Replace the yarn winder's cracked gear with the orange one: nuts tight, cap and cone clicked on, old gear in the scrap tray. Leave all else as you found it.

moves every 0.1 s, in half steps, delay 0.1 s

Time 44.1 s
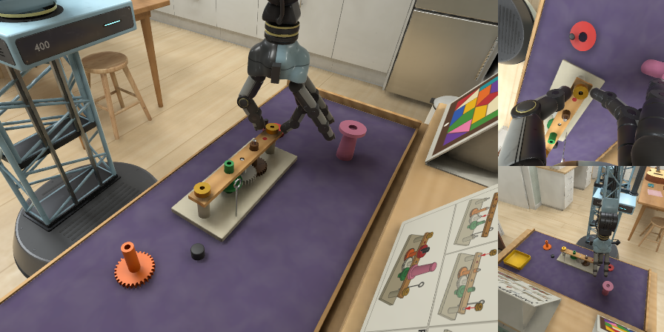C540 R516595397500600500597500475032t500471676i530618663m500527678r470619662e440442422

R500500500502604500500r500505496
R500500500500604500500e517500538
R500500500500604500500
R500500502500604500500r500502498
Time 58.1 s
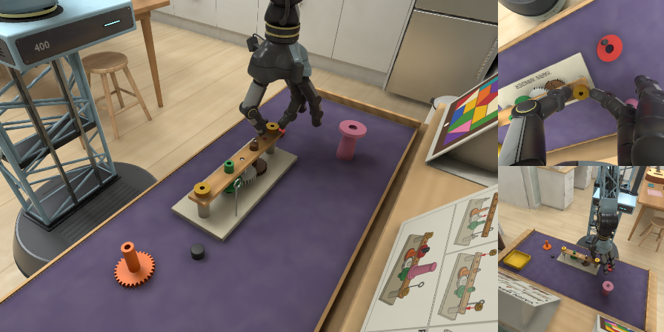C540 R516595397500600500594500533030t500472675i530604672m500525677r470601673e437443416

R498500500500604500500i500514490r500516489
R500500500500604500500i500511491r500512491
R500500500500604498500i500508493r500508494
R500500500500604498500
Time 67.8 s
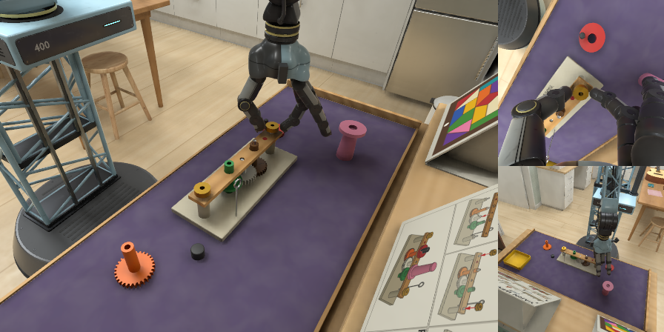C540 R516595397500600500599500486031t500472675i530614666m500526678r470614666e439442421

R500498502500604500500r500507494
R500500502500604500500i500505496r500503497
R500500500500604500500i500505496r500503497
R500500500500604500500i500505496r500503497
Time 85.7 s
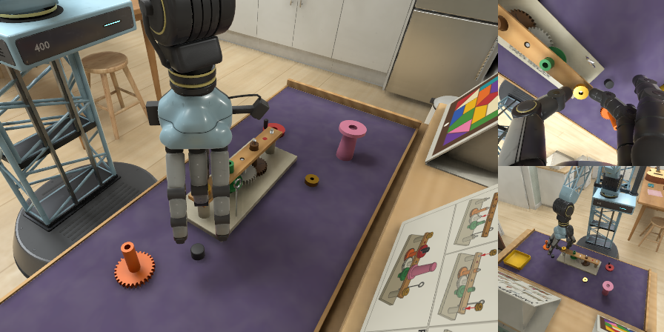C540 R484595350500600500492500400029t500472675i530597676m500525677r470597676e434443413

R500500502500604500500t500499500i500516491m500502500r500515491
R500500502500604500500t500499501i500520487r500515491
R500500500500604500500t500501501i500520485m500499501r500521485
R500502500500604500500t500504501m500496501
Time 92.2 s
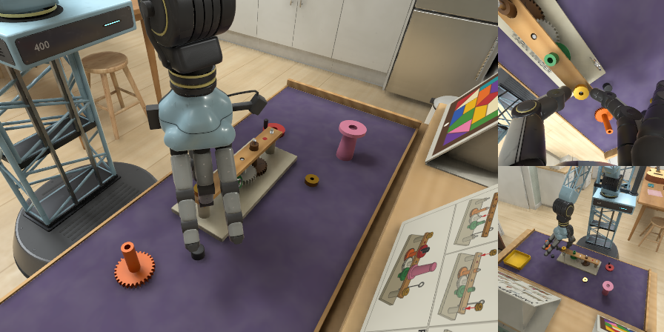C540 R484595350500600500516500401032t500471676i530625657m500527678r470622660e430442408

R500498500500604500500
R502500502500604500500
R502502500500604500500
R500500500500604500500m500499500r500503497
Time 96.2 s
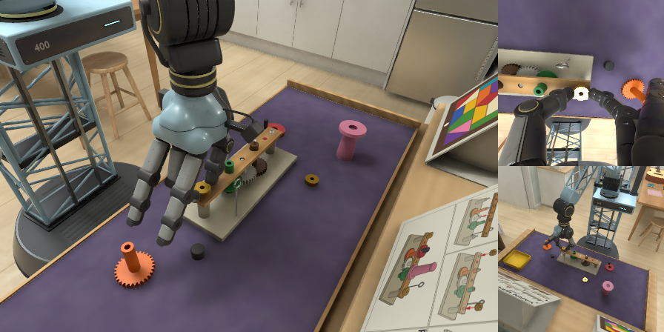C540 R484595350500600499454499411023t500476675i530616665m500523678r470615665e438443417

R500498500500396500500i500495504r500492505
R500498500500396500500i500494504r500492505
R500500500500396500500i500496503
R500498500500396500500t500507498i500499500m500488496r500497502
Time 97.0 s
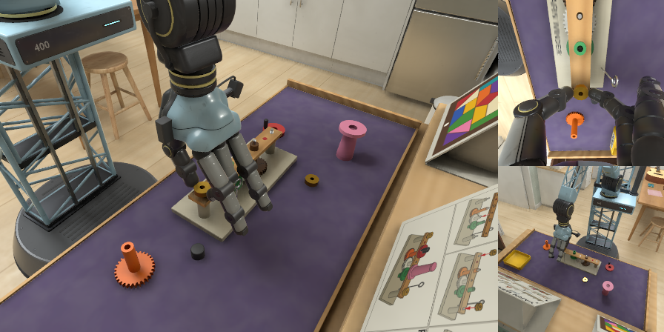C540 R484595350500600500582500443026t500474675i530608670m500523678r470606671e424442403

R502500502500596500500t500499500m500501500
R500500500502606500500t500498500m500502500
R500500500502606500500
R500500500500606500500i500504498r500503499
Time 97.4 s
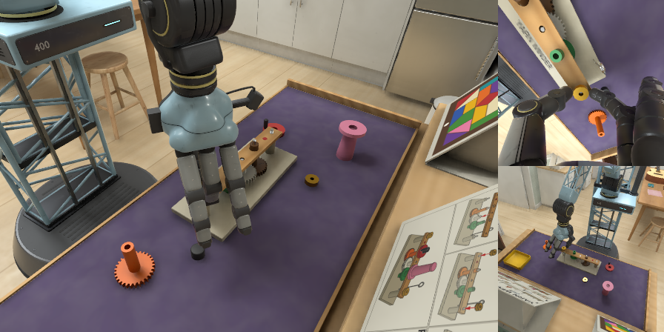C540 R484595350500600501522500402029t500473675i530609670m500525678r470607670e431442409

R500500502500604500500t500499500i500507495m500501500r500510493
R500500500500604500500t500499500m500501500r500512491
R500500498500604500500i500506495m500501500r500510492
R500500500500604500500t500499500i500506495r500508493
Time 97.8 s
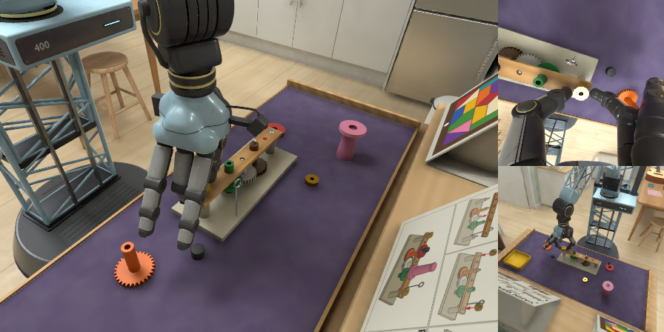C540 R484595350500600500457500409031t500472675i530615665m500526678r470617663e436443414

R500500502500604500500t500501500i500509492m500499500r500506495e530508531
R500500500500604500500t500504500m500495500
R500500500500604500500
R500500502500574500500t500501500m500499500
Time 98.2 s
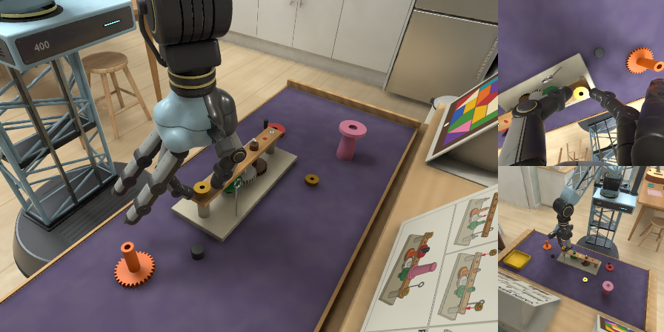C540 R484595350500600500404500472026t500474675i530620661m500524678r470625657e444445423

R500500502500534500500t500503499i500503497m500494498r500498501
Rt500507498i500499501m500487496r500495505
Rt500510497i500495504m500482494r500493506
Ri500493505r500492506
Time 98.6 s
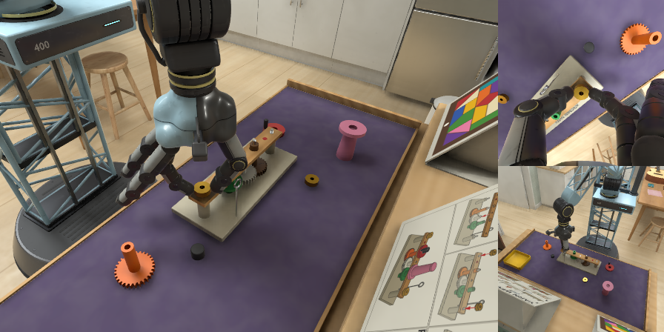C540 R484595350500600500401500487024t500476675i530618663m500523678r470621661e446446425

R500500500500470500500t500510497i500493505m500482494r500492506
R500500500500428500500t500508497i500492505m500486495r500492506
R500500500500402500500t500505499i500492505m500490497r500492505
R502500500498396500500t500507498i500492505m500488496r500492505
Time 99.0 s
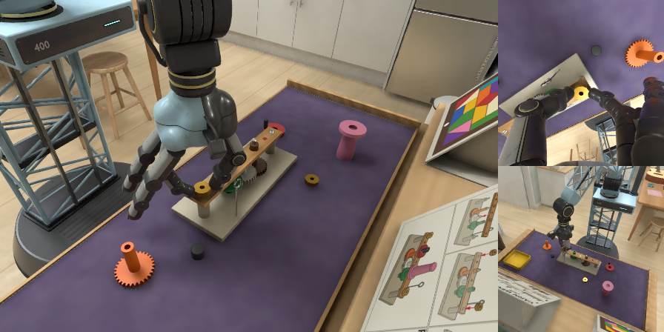C540 R484595350500600500410500456023t500476675i530609669m500523678r470612667e444445422

R502500500498394500500t500509497i500492505m500485495r500492505
R500500500500394500500t500510497i500494503m500483494r500492505
R500500500500396500500i500496502r500492504
R500500500500396500500i500497501
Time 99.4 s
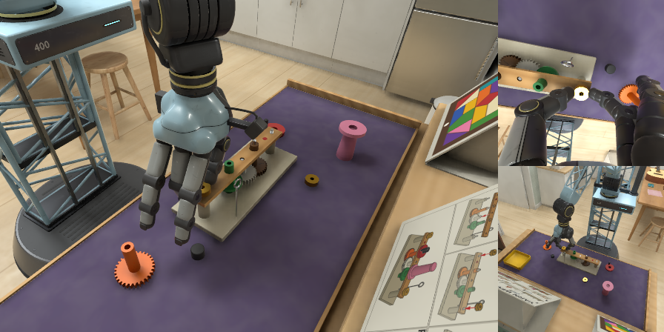C540 R484595350500600500465500406023t500476675i530600674m500522678r470602673e437443415

R500500500500396500500i500497501m500483494
R500500498500396500500i500497501r500496501
R500500500500396500500t500509497i500497501m500485495r500497501
R500500500500396500500t500504499i500499500m500493498r500499500
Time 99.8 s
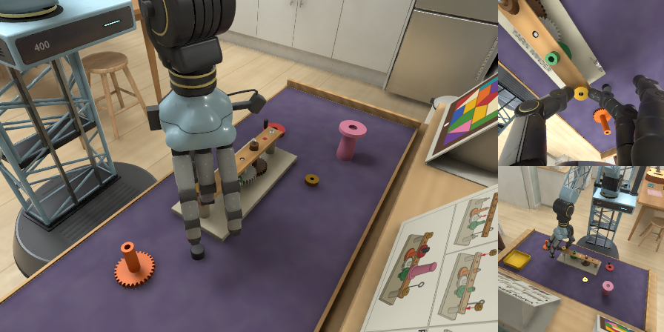C540 R484595350500600500547500411023t500476675i530596676m500522678r470595676e428442407

R500500500500396500500t500500499i500502499m500501500r500503499
R500500500500440500500t500499500
R500500500500520500500m500501500
R502500500500582500500t500499500i500501500m500501500
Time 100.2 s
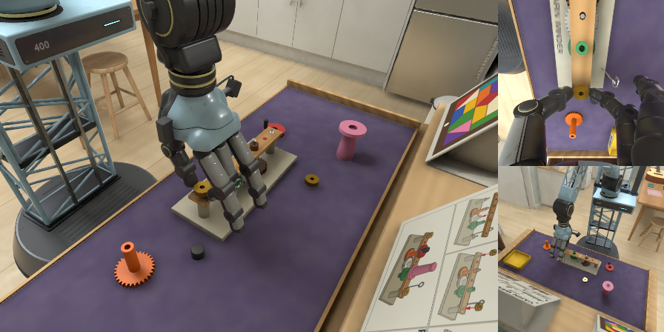C540 R484595350500600500580500440026t500475675i530598675m500524678r470598675e424442402

R502500500500604500500t500498500m500502500
R500500500502606500500t500498500m500502500
R500500500502606500500
R500500500500606500500i500507496r500507496
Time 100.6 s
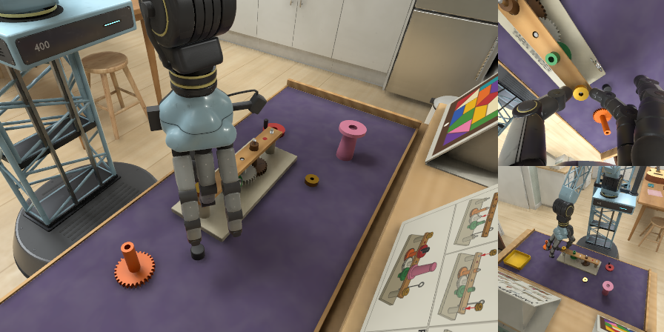C540 R484595350500600501511501401030t500472676i530598675m500526678r470598675e432442410

R500500500500604500500t500499500i500516490m500501500r500515491
R500500500500604500500t500499500i500516490r500519488
R500500500500604500500i500516489r500518488
R500500502500604500500i500512491
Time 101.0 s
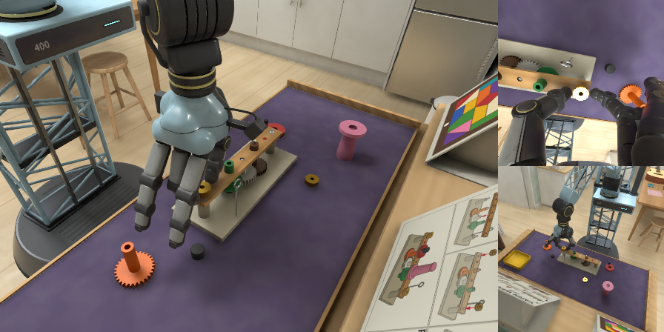C540 R484595350500600500447500415032t500472676i530613666m500527678r470614665e437443415

R500500502500604500500t500503500i500509492m500496500r500507494
R500500500500604500500t500505500m500495500r500503497e532512533
R500500500500572500500t500501500i500503498m500499500
R500500500500496500500t500502499i500500501m500495498r500500499
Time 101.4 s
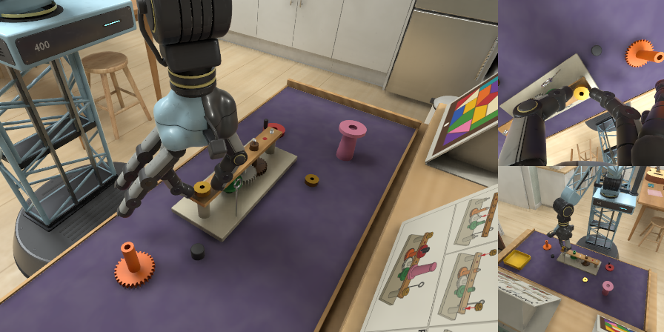C540 R484595350500600500403500476027t500474676i530624657m500525679r470624658e445446424

R500500500498428500500t500505498i500496504m500489496r500494505
R500500498498398500500t500510497i500493506m500483494r500492506
R500500500500394500500t500509497i500490508m500484494r500492506
R500498500500394500500t500510497i500492506m500484494r500492506
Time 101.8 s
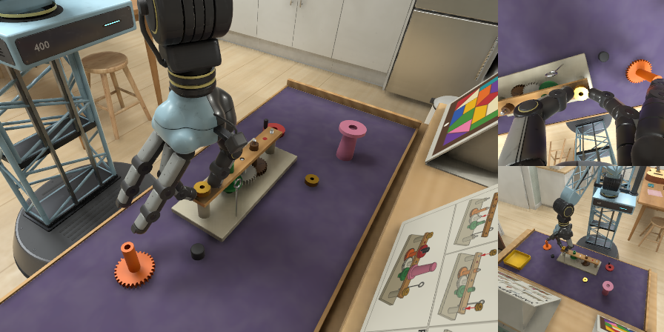C540 R484595350500600500427500432023t500476675i530617663m500522677r470618662e441444420

R500498500500394500500i500494504r500492505
R500498500498396500500m500484495r500492505
R500500500500396500500r500492505
R500498500500396500500i500503498r500493504
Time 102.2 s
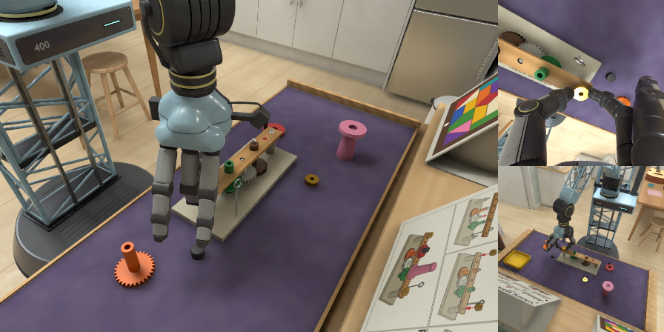C540 R484595350500600500503500400023t500476675i530604672m500522677r470607669e432442411

R500500500500396500500r500493504
R500500500500396500500t500506498i500502499m500490497r500498501
R500500500500396500500t500501500i500501500m500498500r500503498
R500500500500414500500t500499500m500501500
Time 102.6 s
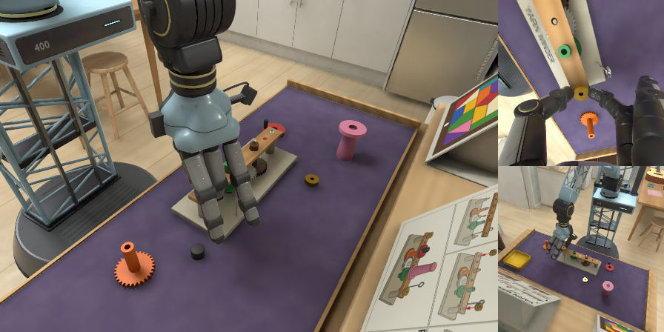C540 R484595350500600500564500423023t500476675i530605672m500522678r470602672e427442406

R500500500500486500500i500499500
R500500500500562500500m500501500r500502499
R502500500500600500500t500499500m500501500
R500500500502606500500t500498500i500503498m500502500r500503499
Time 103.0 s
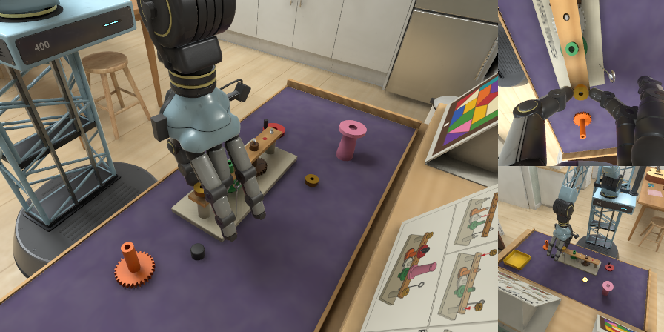C540 R484595350500600500561500421027t500474675i530604672m500524678r470606669e426442405

R500500500502606500500m500502499r500502499
R500500500500606500500i500505497m500501500r500503498e528502532
R502500502500604500500t500499500i500510494m500501500r500508495
R500500500500604500500i500511492r500510493
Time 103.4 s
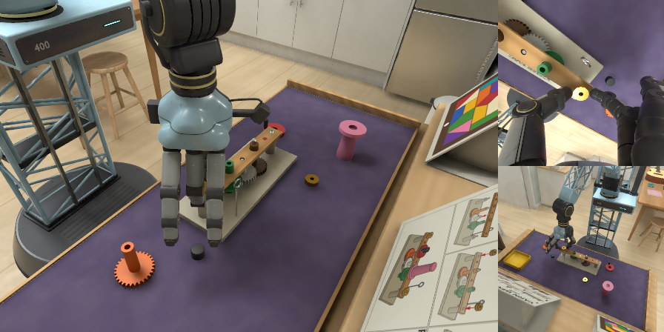C540 R484595350500600500490500401030t500472675i530608670m500526678r470610668e433442411

R500500500500604500500t500499500i500512491m500501500r500510493
R500500502500604500500i500509492r500508494
R500500502500604500500t500501500i500507494m500499500r500507495
R500500500500604500500t500504500i500503497m500496500
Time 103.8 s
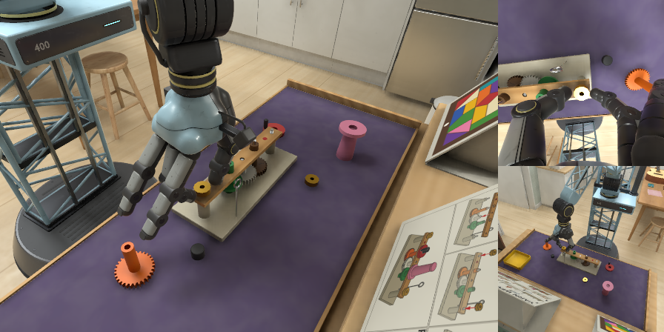C540 R484595350500600500419500442032t500472675i530620661m500527678r470623658e441444420

R500500500500594500500
R500500500500528500500t500499500m500499500
R500502500500450500500t500501499i500503497m500496498r500500499
R500500498498404500500t500505498i500499500m500489496r500497502
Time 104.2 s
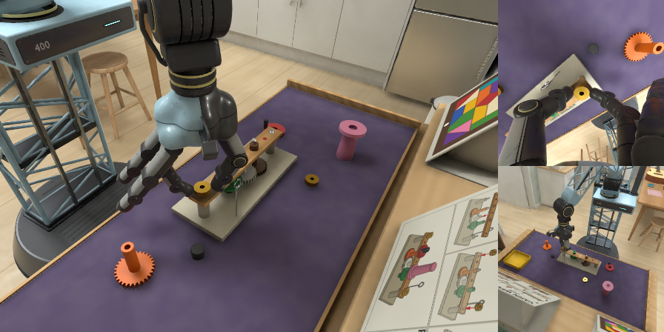C540 R484595350500600500408500461028t500474675i530621661m500525678r470622659e443445422

R500498498498394500500t500510497i500495504m500483494r500494505
R500498500498394500500i500494505r500493505
R500498500500396500500t500510497i500495504r500495504
R500498500500396500500i500496503m500484495r500496503
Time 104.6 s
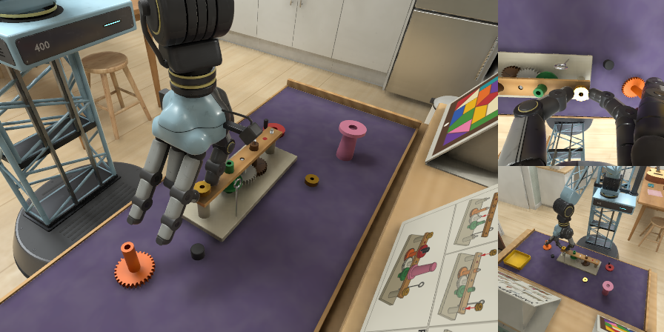C540 R484596350500600499451500413023t500475675i530613667m500522677r470611668e438443417

R500498500500396500500
R500498500500396500500i500497502r500499501
R500498500500396500500
R500498500500396500500t500508498m500488496
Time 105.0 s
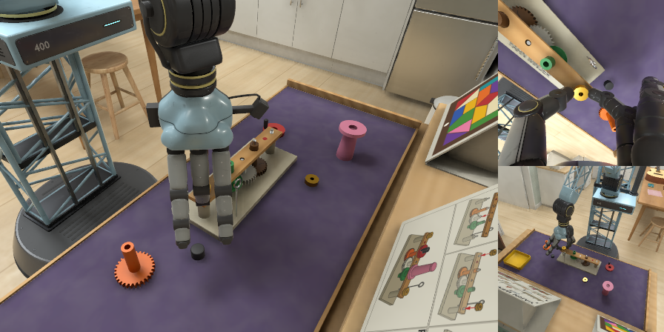C540 R484595350500600500524500403023t500476675i530609670m500522677r470609670e431442410

R500498500500396500500t500503499i500501499m500495498
R500500500500396500500t500500499m500501500r500501499
R500500500500426500500t500499500
R500500500500466500500m500501500
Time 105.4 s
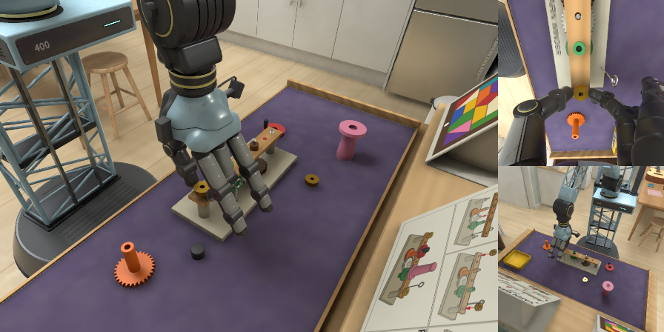C540 R484595350500600500585500447026t500474675i530609669m500524677r470608670e423442402

Rt500499500i500500501
R500500500m500501500r500499501
Ri500500501
R500500500500530500500r500500501
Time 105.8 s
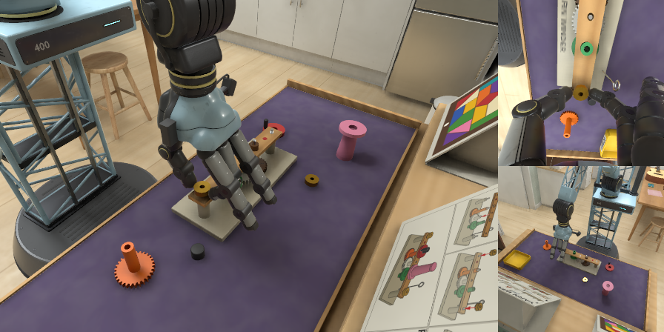C540 R484595350500600500587500450028t500473675i530610669m500524678r470609669e423442402

R500500500500570500500i500501499
R500498502500598500500
R500498500500606500500i500504497r500506496
R500500500500606500500i500506496m500501500
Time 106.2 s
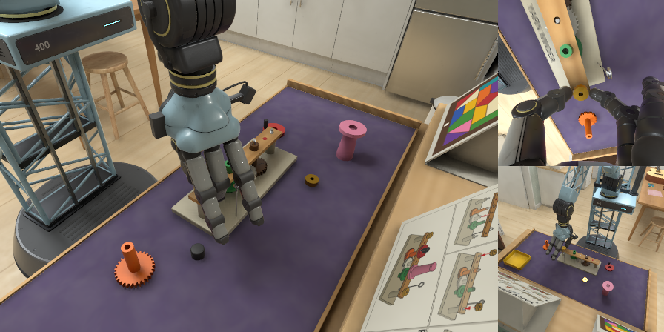C540 R484595350500600500543500410029t500473675i530610668m500525678r470606671e429442408

R500502500500604500500t500499500i500506496r500507495
R500500502500604500500i500508494m500501500r500510492
R500498500500604500500i500507494m500501500r500510492
R500500500500604500500t500499501i500506495e527506528
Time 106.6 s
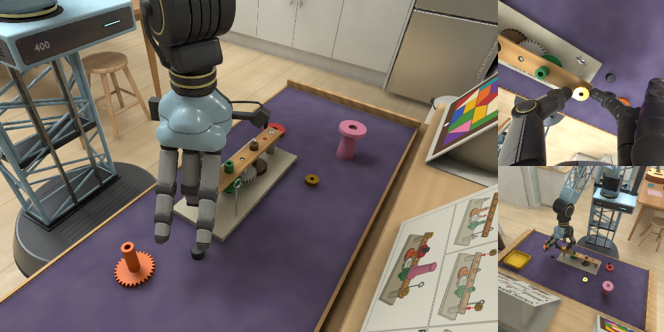C540 R484595350500600500478500402030t500472675i530618663m500526678r470614666e434443413

R500502500500604500500i500505496r500509493
R500500500500604500500i500505496r500507494
R500500502500604500500t500503500m500497500
R502500500500604500500t500505500m500496500r500502498
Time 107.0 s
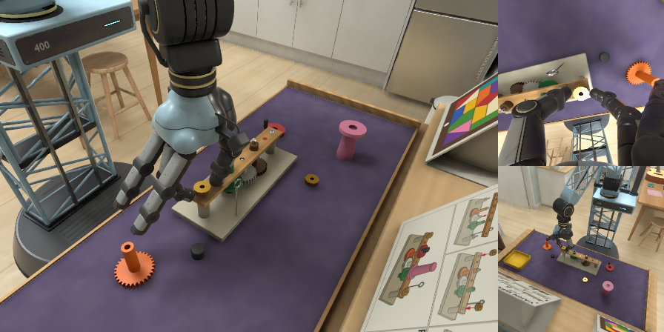C540 R484595350500600500418500443031t500471676i530623658m500526678r470624658e440444419

R500500500500558500500
R500500500500478500500t500502499i500499500
R498500500500418500500t500504498i500497503m500492497r500496503
R500500498500396500500t500508497i500493506m500485495r500493506
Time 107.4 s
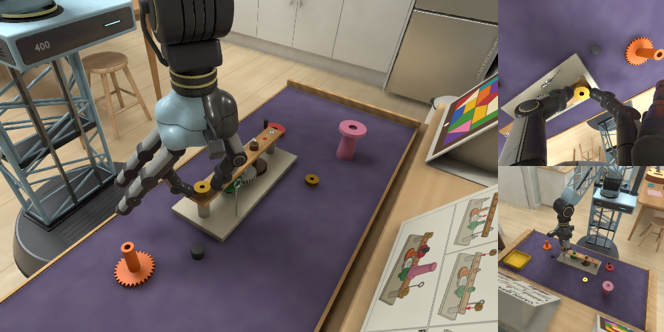C540 R484595350500600500413500452025t500475676i530623658m500524678r470623658e442445421

R500498500498394500500t500510496i500492506m500484494r500492506
R500498500498394500500t500511497i500491507m500484495r500492506
R500498500500396500500i500493505r500492506
R500498500500396500500i500497502r500492505
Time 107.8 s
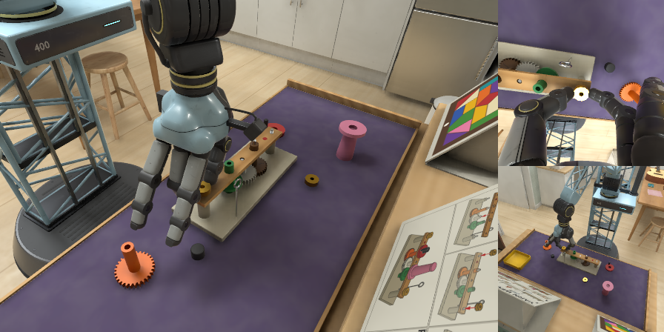C540 R484595350499600500470499405023t500476675i530609669m500523677r470614666e435443414

R500498500500396500500r500492505
R500498500500396500500i500501499r500492505
R500498498500396500500m500484494r500492505
R500498500500396500500t500505498i500502499m500492497r500498501
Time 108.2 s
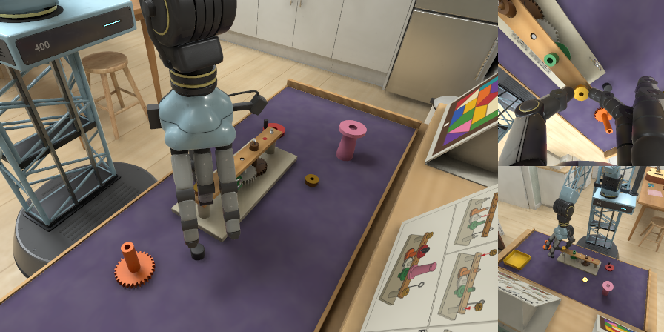C540 R484595350500600499543500410023t500476675i530604673m500522678r470604672e428442407

R500498500500396500500t500501500i500502499m500501500r500504497
R500498500500426500500t500499500i500503498
R500500500502502500500m500501500
R502500500502572500500
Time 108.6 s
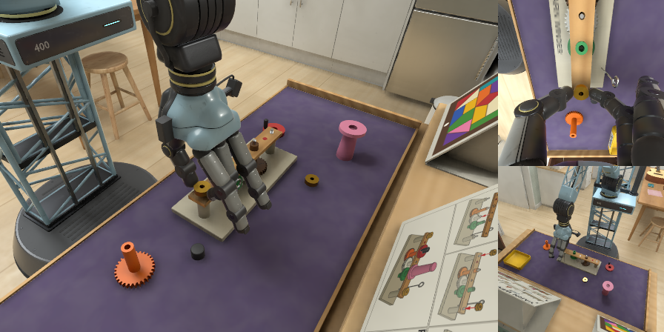C540 R484595350500600499581500442027t500474676i530605673m500524678r470607669e424442403

R502500500502604500500t500499500i500503498m500501500r500502499
R500500500500606500500t500497500m500502500
R500500500500606500500t500498499
R500500500500604500500t500498499i500505497r500501499
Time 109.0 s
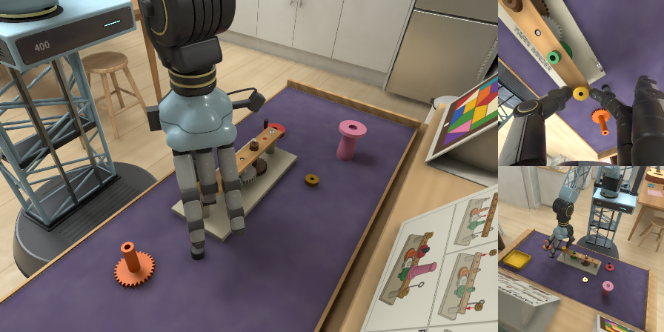C540 R484595350500600500514500401030t500472676i530604673m500526678r470609668e431442410

R500500500500604500500t500499500i500512492r500508495
R500500500500604500500i500509494r500510493
R500500502500604500500i500512490m500501500r500510493
R500500502500604500500i500507494r500508494
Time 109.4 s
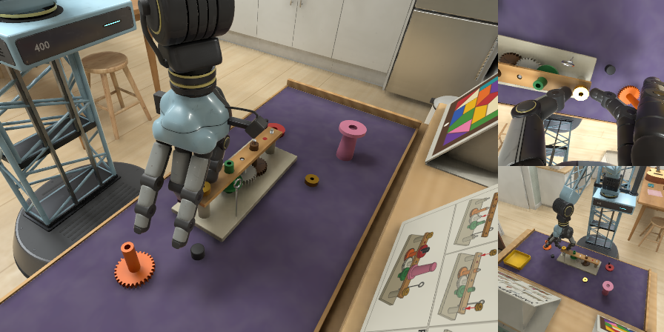C540 R484595350500600500451500413032t500471676i530612667m500526678r470617663e436443415

R500500500500604500500t500502500i500511490m500497500r500506495
R500502500500604500500t500505500m500495500
R500500500500586500500
R500500500500512500500t500501500i500507494m500497499
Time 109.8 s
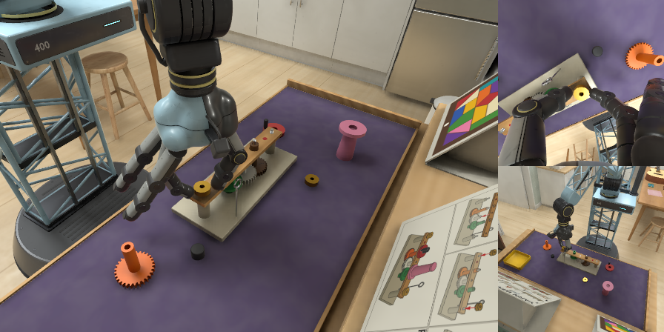C540 R484595350500600500405500469027t500474676i530618663m500524678r470624658e444445423

R500500500500438500500t500503498i500504497m500492497r500496504
R500500498498400500500t500507497i500499501m500485495r500493506
R500498500498394500500t500509496i500494505m500484494r500493506
R502498500500394500500t500511497i500491507m500484495r500492506
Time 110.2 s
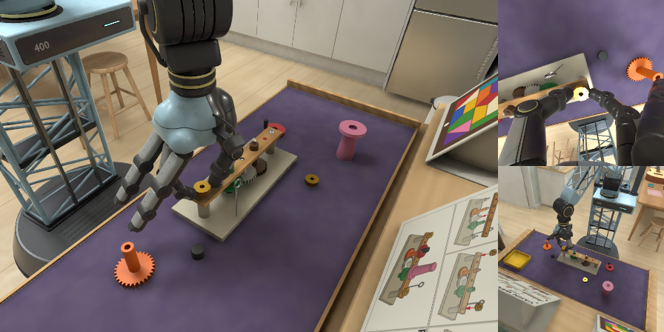C540 R484595350500600500425500434024t500475675i530620661m500522677r470620661e442445421

R500498500500394500500t500510497i500492506r500492506
R500498500500396500500i500494504r500492506
R500498500500396500500i500495503r500492505e460492460
R500498500500396500500i500495503m500484494r500492505
